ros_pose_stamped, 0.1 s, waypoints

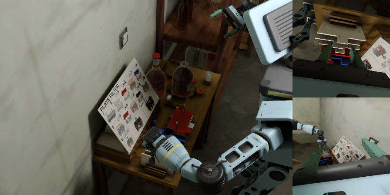R 393 -169 578, 47 88 -7, 81 -40 43, 110. L 465 356 167, 5 -35 -94, 100 3 4, 50. Base. Camera 67 1290 1544, 31 -64 -71, -90 -44 0
right_pose: {position: {x: 0.3933, y: -0.1694, z: 0.5775}, orientation: {x: -0.528, y: -0.506, z: -0.647, w: 0.215}}
right_gripper: {position: 0.1100}
left_pose: {position: {x: 0.4654, y: 0.3555, z: 0.1668}, orientation: {x: 0.689, y: 0.703, z: -0.110, w: 0.141}}
left_gripper: {position: 0.0500}
base: {forward: 0.0000, left: 0.0000, turn_left: 0.000}

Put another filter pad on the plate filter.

right_pose: {position: {x: 0.3930, y: -0.1696, z: 0.5780}, orientation: {x: -0.529, y: -0.505, z: -0.648, w: 0.214}}
left_pose: {position: {x: 0.4665, y: 0.3615, z: 0.1664}, orientation: {x: 0.675, y: 0.713, z: -0.128, w: 0.143}}
